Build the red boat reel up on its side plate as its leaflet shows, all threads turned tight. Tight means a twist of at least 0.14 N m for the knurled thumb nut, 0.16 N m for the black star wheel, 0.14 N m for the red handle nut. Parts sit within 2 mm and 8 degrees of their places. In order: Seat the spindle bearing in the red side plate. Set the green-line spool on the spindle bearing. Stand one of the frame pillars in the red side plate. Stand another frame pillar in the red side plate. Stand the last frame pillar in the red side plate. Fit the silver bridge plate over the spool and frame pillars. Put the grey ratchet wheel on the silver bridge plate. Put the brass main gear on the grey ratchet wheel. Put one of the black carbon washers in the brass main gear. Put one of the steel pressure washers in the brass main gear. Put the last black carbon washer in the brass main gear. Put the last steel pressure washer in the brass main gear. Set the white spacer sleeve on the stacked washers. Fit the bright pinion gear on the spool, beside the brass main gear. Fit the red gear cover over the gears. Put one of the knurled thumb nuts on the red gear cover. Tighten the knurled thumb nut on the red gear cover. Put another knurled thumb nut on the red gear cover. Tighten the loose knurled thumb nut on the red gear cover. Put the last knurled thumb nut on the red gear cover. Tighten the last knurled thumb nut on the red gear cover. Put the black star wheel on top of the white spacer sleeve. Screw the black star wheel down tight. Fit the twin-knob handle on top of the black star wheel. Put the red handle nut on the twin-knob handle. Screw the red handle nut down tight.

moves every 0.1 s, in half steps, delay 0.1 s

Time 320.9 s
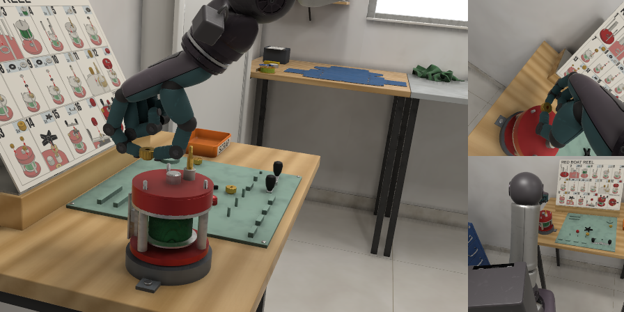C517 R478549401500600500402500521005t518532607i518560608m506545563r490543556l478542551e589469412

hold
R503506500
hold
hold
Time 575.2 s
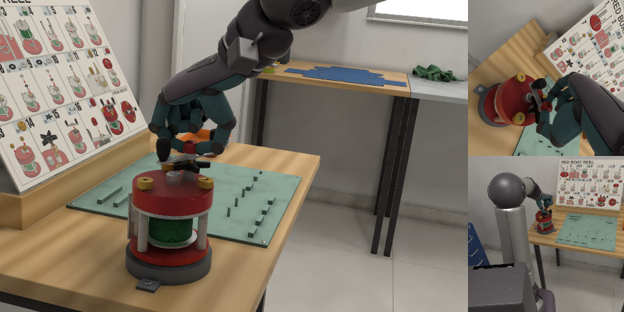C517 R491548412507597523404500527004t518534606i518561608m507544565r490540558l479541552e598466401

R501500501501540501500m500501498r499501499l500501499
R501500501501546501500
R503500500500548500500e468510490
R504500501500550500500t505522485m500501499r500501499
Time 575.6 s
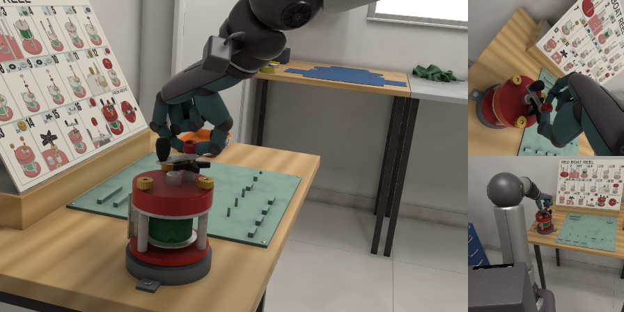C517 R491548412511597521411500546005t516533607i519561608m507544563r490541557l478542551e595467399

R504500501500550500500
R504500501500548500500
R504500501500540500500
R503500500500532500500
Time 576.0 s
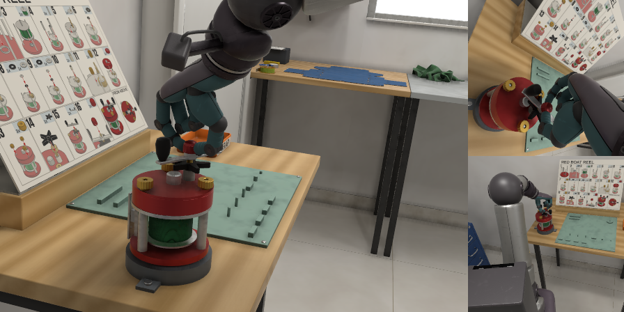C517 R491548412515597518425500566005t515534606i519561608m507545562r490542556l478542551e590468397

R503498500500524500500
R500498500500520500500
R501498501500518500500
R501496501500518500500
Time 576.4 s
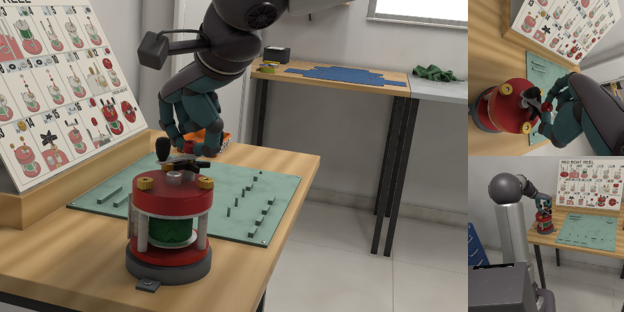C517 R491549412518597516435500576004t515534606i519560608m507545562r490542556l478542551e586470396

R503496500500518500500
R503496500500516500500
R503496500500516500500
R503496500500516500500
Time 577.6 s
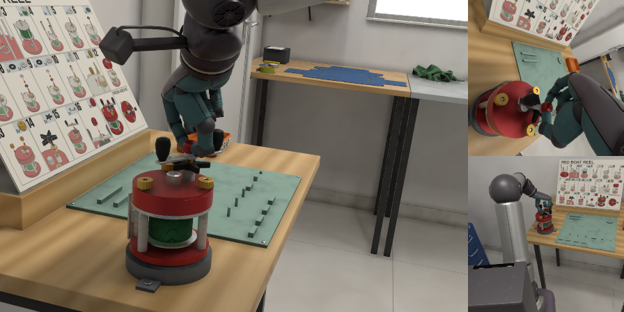C517 R491549412521597511456500590004t514534606i519560608m507545562r490543556l478542551e580473394

R501498501500512500500
hold
hold
hold
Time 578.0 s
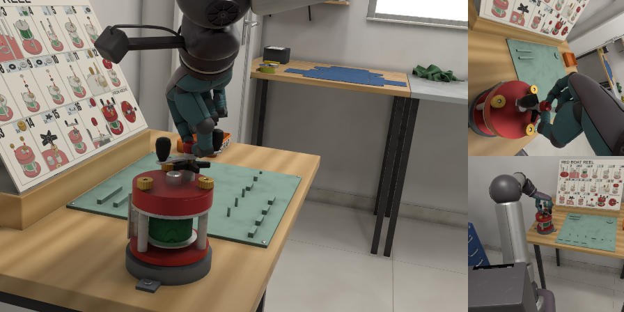C517 R492548412522597510462499592003t517534606i518559607m507545562r490543556l478542551e579474393

R494498497
hold
R501500501
hold
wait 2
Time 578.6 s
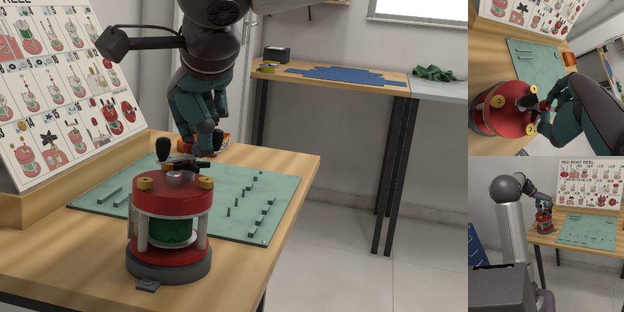C517 R493548412522597510462499593003t518534606i518559607m507545562r490543556l478542551e579474393

R501500501
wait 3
Rt504521486i504482488
Rt503517491i503485491
Rt501506497i501494497
Rt500499500i500501500
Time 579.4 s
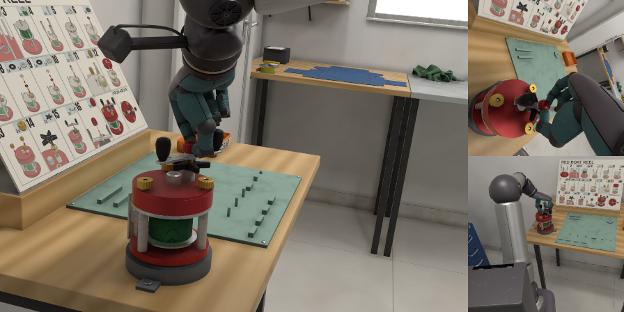C517 R493548412522597509462499593002t519535606i519558607m507545562r490543556l478542551e579473393

Rt500496501i499503500
Rt500495501i499504499
Rt499493500i499506499m500499505r500498504l501498502
Rt499494500i499506500m500498507r500499504l501497503
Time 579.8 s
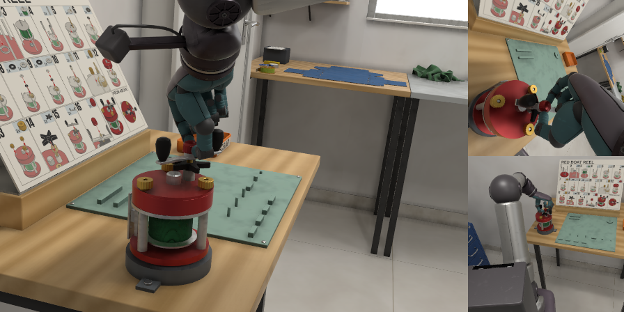C517 R492549412522597510462499593009t519530607i518562607m507545563r490543556l478542551e579473393

Rt499498500i500503501m500499508r500498507l500498506
R501498501500498500500t500501500m500500506l500500504
R497498500500486500500t500502500m500500505r500500504l500500503
R493498499500472500500r500500502l500500502
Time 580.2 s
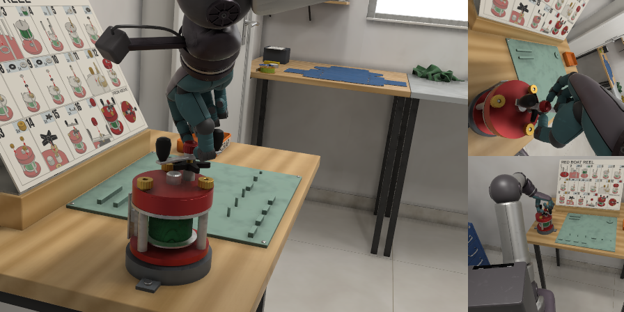C517 R492549412522597510462499592013t518527607i518566608m507544572r490540563l478539557e579473393

R494498497500460500500r500500502
R496498499500454500500r500500502l500500502
R500498500500452500500r500500502
R501498501500452500500l501500501
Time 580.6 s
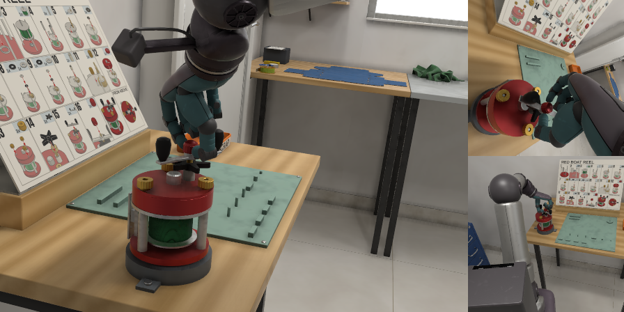C517 R491548412520597514444500583012t518528607i518566608m507543574r490541565l478539559e582472394

R501498501500452500500
R501498501500450500500
R501498501500450500500
R501498501499450501500
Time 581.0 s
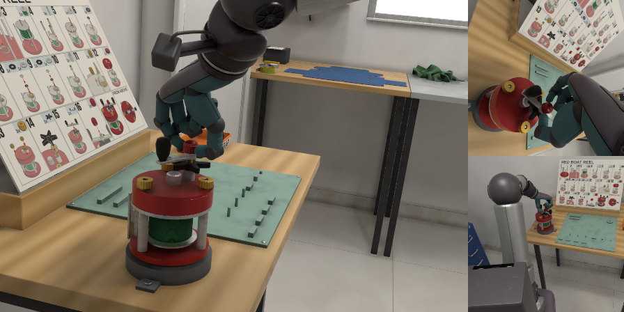C517 R491549412516597519424500566012t518528606i518566608m507543574r490541566l479539559e588469396

R503498500499452501500
R501498501499452501500
R501498501500452500500
R501498501500454500500
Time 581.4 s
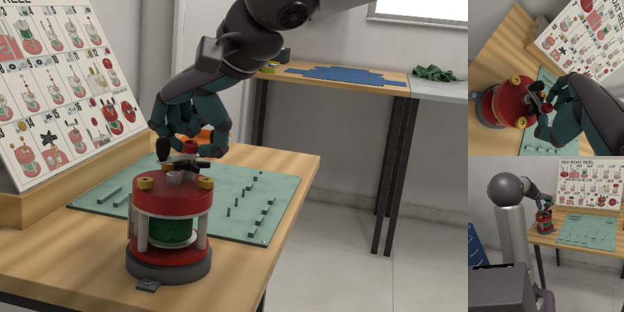C517 R491548412511597522410500544012t518528606i518566608m507543574r490541566l479539559e594467399

R501498501501466501500
hold
hold
hold
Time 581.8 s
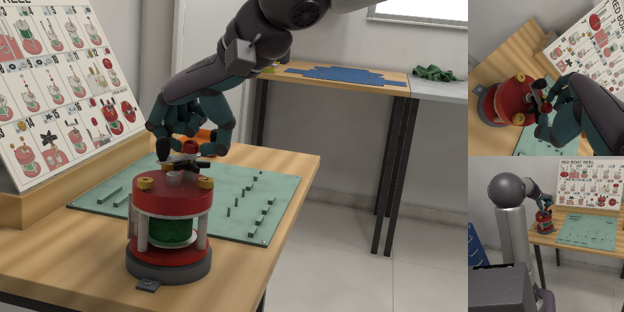C517 R491548412506597524404500527012t518528606i518566608m507543574r490541566l479539559e597466401

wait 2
R503498500497500500500
Rt500505500i500495500
R503498500497498500500
Ri500495500
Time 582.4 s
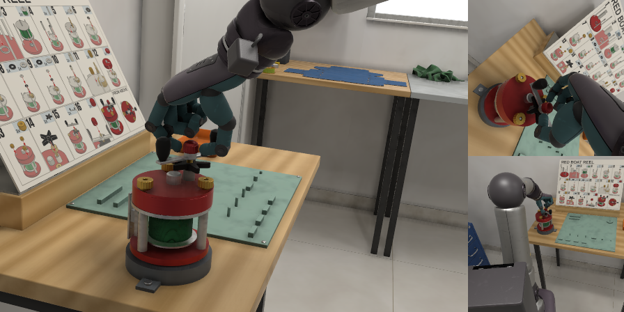C517 R491548412506597523404500527011t518528607i518565608m507543574r490541566l479539559e598466401

Rt500501500i500500499
Rt501506496i502491495m500500499r500500499l500500499
Rt501515492i503483490m500500497r500500497l500500497
Rt502521487i505478486
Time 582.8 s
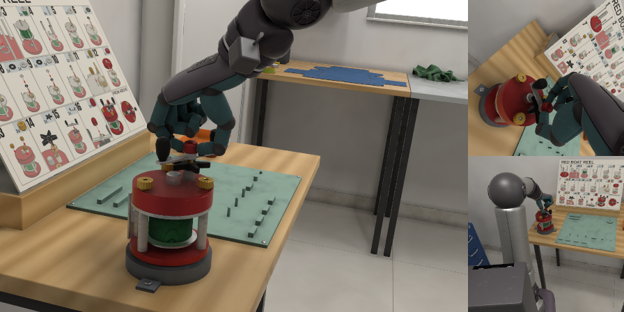C517 R491548412506597523403500526006t518532606i518562608m507543574r490541566l479539559e598466401

Rm500500497r500500497
Rt502520489i499480488m500500497r500500497l501501498
Rt505521487i503477485m500500497l501501498
Rm500500497r500500497l501501498
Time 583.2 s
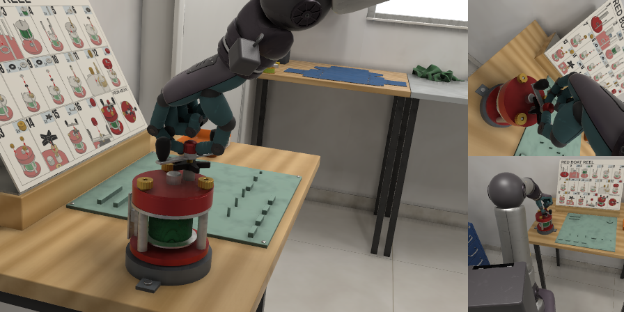C517 R491549411506597523403500526004t515534606i518561608m507544570r490541562l479539556e598466401

R503498506t506521486m500500497r500500497l500500498
Rm500500497l500500498
R503498506500504500500m500500497r500501497l500500498
R503498506500516500500
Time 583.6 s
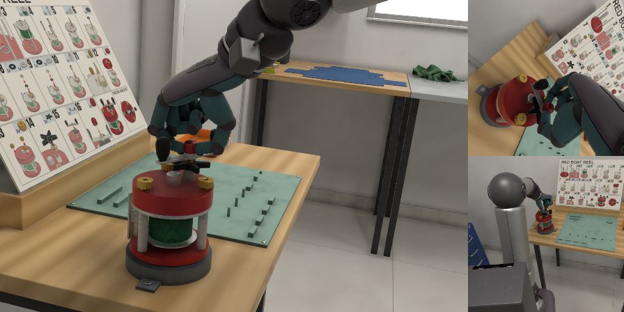C517 R491548411506597523403500525003t516534606i519560608m507544566r490540559l479540553e598466401

R503498506500530500500m500501498l500501498
R503498506500542500500r499501499
R504498504500548500500
R504498504500550500500
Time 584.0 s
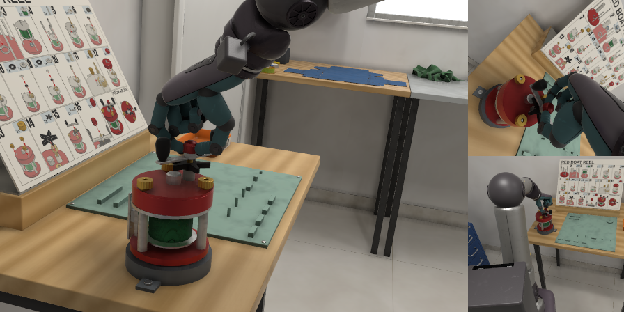C517 R491548411509597522407500536004t516534606i519560608m507544563r490542557l479541551e596466400

R506498506500550500500t506522486r500501499l500501500
R506498506501550499500
R507498507501552499500
R507498507501552499500
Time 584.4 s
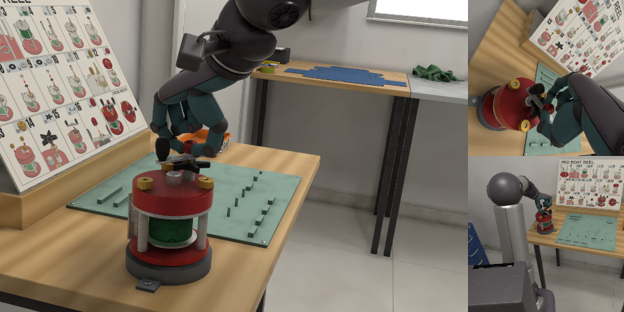C517 R490549411514597519419500558003t517534606i519560608m507545563r490543556l478542551e591468397

R508498509500552500500
R508498509500544500500
R510498507500534500500
R511498509500526500500
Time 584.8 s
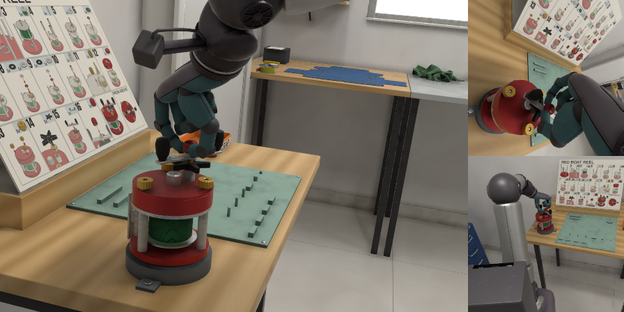C517 R490548411518597515436500576002t519535606i519560608m507545563r490543556l478542551e585470395

R511498509500522500500
R511498509500520500500
R513498510500520500500
R513498510501528499500
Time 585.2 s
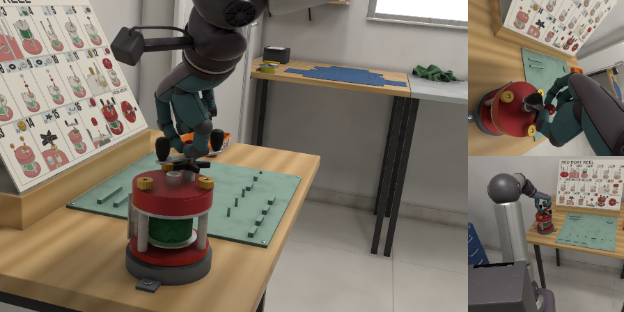C517 R490549411519597513445500584002t519535606i519560608m507545563r490543556l478542551e583472394

R514498509500536497500
R514498509500532497500e475514500
R514498509500522500500
hold
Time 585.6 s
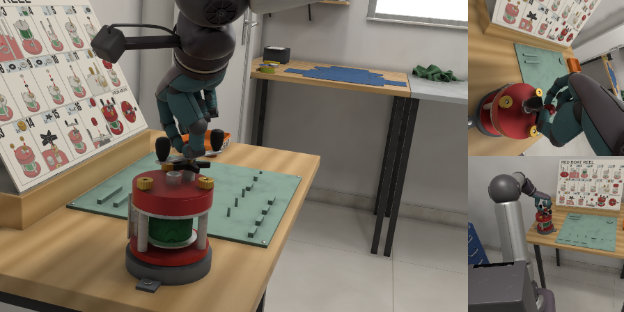C517 R490549411521597510457500590002t518535606i520559608m507545563r490543556l478542551e579474392

hold
hold
hold
R503498503500500500500
hold
